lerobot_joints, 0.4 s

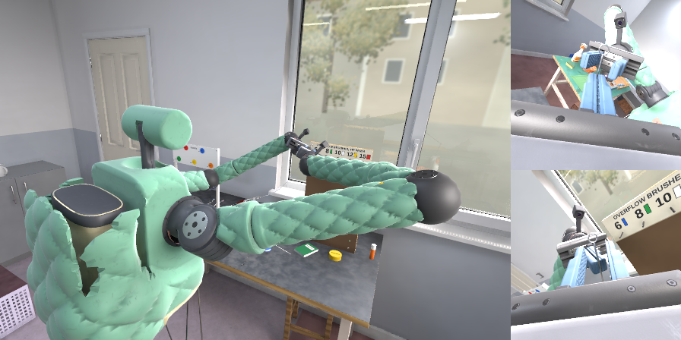R joints -44 118 51 131 -6 -35 -42, 754 -207 579, 88 47 7, 45 -79 -41, 30. L joints 75 10 -50 78 -39 80 -33, 759 -189 559, -62 -78 -10, -74 54 40, 1. Torso joints 711. Base. Camera -367 -733 856, 76 57 -30, 61 -79 4
{"right_j1.pos": -43.6, "right_j2.pos": 117.6, "right_j3.pos": 51.0, "right_j4.pos": 130.8, "right_j5.pos": -5.7, "right_j6.pos": -34.8, "right_j7.pos": -41.7, "right_grip.pos": 27, "left_j1.pos": 74.9, "left_j2.pos": 10.4, "left_j3.pos": -50.0, "left_j4.pos": 77.7, "left_j5.pos": -39.3, "left_j6.pos": 79.6, "left_j7.pos": -33.5, "left_grip.pos": 1, "t1.pos": 711.2, "forward.pos": 0.0, "left.pos": 0.0, "turn_left.pos": 0.0}

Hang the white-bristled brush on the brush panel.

{"right_j1.pos": -43.6, "right_j2.pos": 117.6, "right_j3.pos": 51.0, "right_j4.pos": 130.7, "right_j5.pos": -5.7, "right_j6.pos": -34.8, "right_j7.pos": -41.7, "right_grip.pos": 0, "left_j1.pos": 74.9, "left_j2.pos": 10.4, "left_j3.pos": -50.0, "left_j4.pos": 77.6, "left_j5.pos": -39.3, "left_j6.pos": 79.6, "left_j7.pos": -33.5, "left_grip.pos": 0, "t1.pos": 711.2, "forward.pos": 0.0, "left.pos": 0.0, "turn_left.pos": 0.0}
